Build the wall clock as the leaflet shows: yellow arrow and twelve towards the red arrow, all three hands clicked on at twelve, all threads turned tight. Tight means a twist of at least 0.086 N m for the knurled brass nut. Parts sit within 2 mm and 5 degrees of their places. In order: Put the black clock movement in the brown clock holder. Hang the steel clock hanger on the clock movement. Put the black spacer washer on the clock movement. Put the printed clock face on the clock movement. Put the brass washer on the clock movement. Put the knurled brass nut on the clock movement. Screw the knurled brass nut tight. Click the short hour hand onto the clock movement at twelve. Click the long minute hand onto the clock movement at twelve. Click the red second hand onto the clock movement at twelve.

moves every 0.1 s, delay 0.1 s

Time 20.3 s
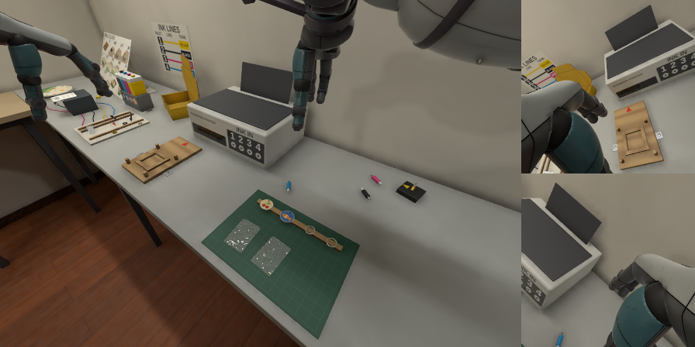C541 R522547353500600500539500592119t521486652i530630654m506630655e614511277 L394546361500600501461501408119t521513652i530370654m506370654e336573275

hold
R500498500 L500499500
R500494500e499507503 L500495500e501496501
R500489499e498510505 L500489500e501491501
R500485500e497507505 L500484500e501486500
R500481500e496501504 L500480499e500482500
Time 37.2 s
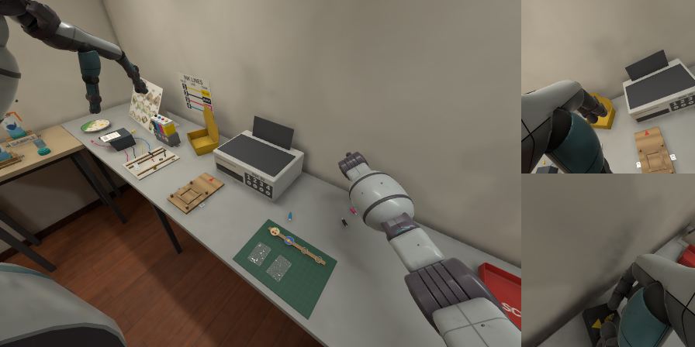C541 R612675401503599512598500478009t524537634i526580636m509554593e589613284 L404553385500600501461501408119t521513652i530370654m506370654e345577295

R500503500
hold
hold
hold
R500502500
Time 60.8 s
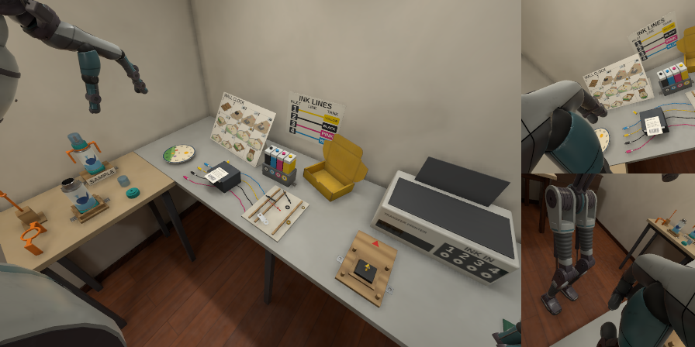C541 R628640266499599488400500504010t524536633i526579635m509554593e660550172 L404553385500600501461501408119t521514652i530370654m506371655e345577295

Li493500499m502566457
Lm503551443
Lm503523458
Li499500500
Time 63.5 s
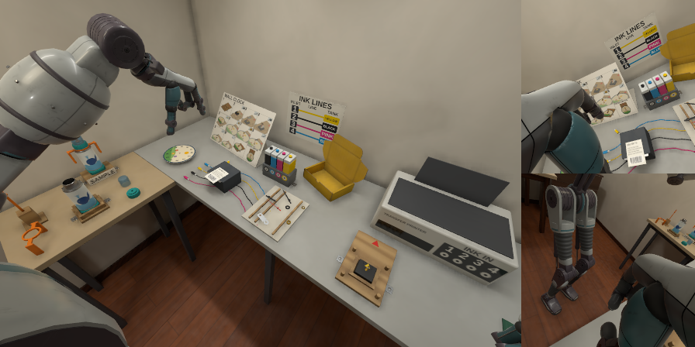C541 R628640266499599488400500504010t524536633i526579635m509554593e660550172 L444579399499600501454501411085t521514652i522371653m509445593e355577309

L539526503501504499500e508497511
L539527501501504499500e508496511
L538528499501504499500e507494510
L537530497501504500500e507494510
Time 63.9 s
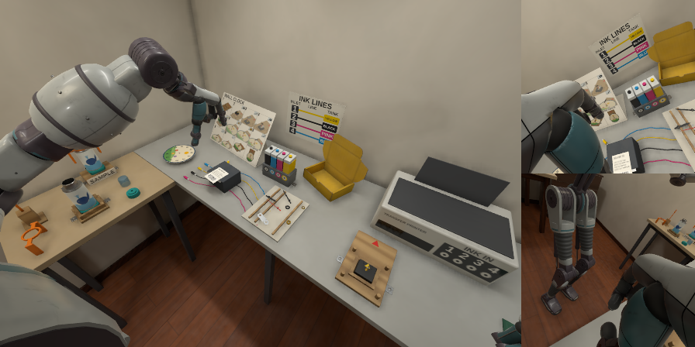C541 R628640266499599488400500504010t524536633i526579635m509554593e660550172 L460590399499600502449501414085t521514652i522371653m509445593e358576315

L536529495501504500500e507493510
L535529494501504500500e506493510
L532529492501505500500e506493510
L529529491501505500500e506492509
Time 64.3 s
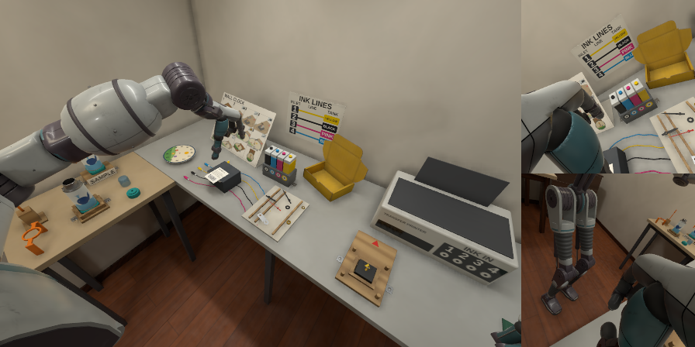C541 R628640266499599488400500504010t524536633i526579635m509554593e660550172 L472601398498600503445501417085t521514652i522371653m509445593e361574318

L526528490501505500500e506491508
L524527490501504500500e506491508
L521528489500504500500e505492508
L518526489500504500500e505491507
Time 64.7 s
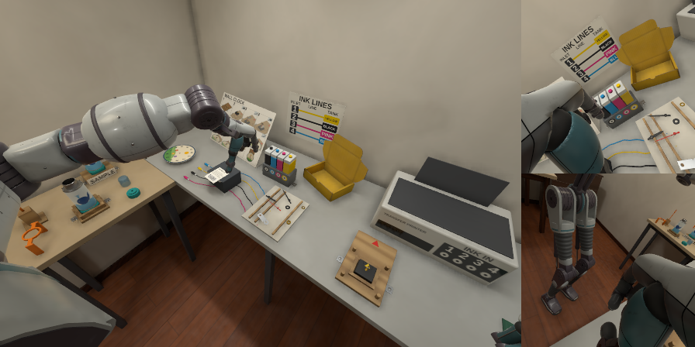C541 R628640266499599488400500504010t524536633i526579635m509554593e660550172 L483612394497600504440502420085t521514652i522371653m509445593e364570322

L516525489500504500500e504491506
L514522489500504500500e504491506
L511523488499503501500e504492506
L509520489499503501500e503492505
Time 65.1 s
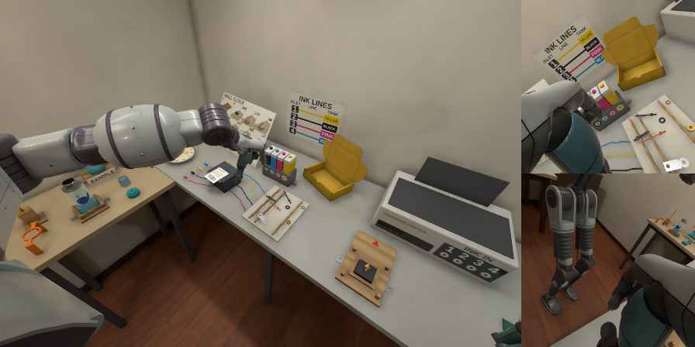C541 R628640266499599488400499504010t524536633i526579635m509554593e660550172 L490623388496600504435500424085t521514652i522371653m509445593e367566326

L507518490500503500500e503492504
L505518491499503500500e502493503
L504515492e502494503
L503512493500502500500e503494503
